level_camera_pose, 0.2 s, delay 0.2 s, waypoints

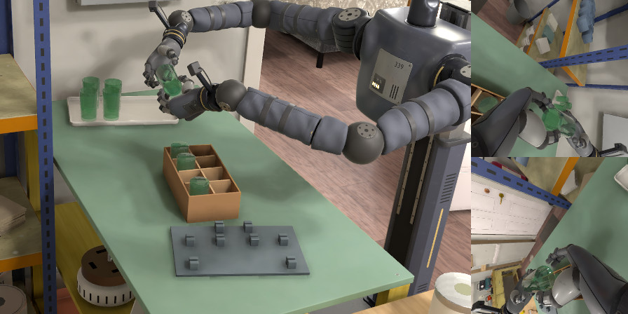R -121 713 1808, 29 1 -96, -68 71 -20, 57, tips 16 10 125, 24 82 126, 7 82 125, -10 43 56, -22 41 51. L -91 715 1711, -31 -2 95, 68 -71 21, 39, tips 14 -19 124, 24 -73 126, 6 -73 125, -10 -40 60, -21 -40 54. Base. Camera 1771, 4 46 89, 100 -9 0
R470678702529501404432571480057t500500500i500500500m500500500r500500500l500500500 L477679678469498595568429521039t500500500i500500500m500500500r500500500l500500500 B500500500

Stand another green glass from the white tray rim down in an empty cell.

R462683713527527408427569499064t499497500i500504500m500504500r500498506l500499506 L480681672473523594567435535024t502479495i499511498m500510497r499498496l500499497
